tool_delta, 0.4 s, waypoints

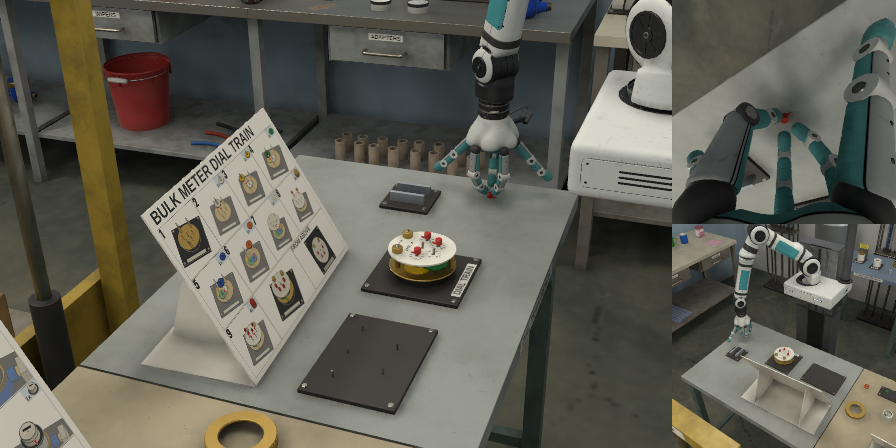R 279 823 1680, 0 100 0, -27 0 -96, 19, tips 0 -17 146, 108 -35 133, 11 14 147, -10 15 147, -112 -36 130. Base. Camera 852, -2 47 88, 100 4 0

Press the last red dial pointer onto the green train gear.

R500500513500500500499t500500500i504499496m500500500r500500500l499499499 B500500500
